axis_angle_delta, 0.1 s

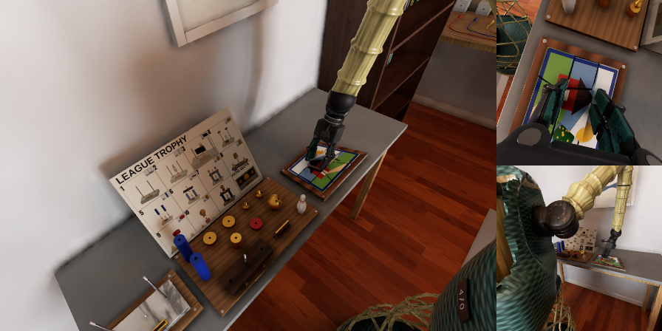R 525 -446 54, 12 33 -94, 94 -33 1, 49. Camera 421 223 755, 35 -58 -74, -90 -44 -8

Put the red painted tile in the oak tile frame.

position: 0.1 0.1 -0.4; rotation: 0.14 0.09 -0.99 0.5; gripper: 3.9
